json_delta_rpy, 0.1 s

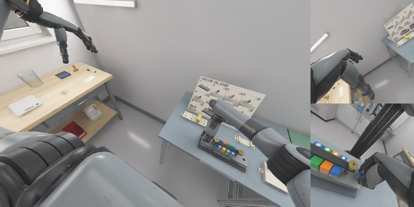R 544 -100 74, 1 0 -100, -98 20 -1, 12, tips 16 33 123, 25 63 124, 6 59 123, -13 41 63. L 331 510 552, 0 0 -100, -100 0 0, 96, tips 17 13 122, 29 -106 123, 6 -107 125, -18 -107 121. Base. Camera 120 41 720, 58 35 -74, 51 -86 0

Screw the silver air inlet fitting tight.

{"right": {"position": {"x": 0.0, "y": -0.6, "z": 0.1}, "rotation": {"roll": 0.0, "pitch": 0.1, "yaw": -11.3}, "grip": 0.00, "thumb": {"thumb_x": -0.9, "thumb_y": -7.0, "thumb_z": 2.9}, "index": {"index_x": 0.5, "index_y": 3.3, "index_z": 0.9}, "middle": {"middle_x": 0.0, "middle_y": 2.5, "middle_z": 0.8}}}
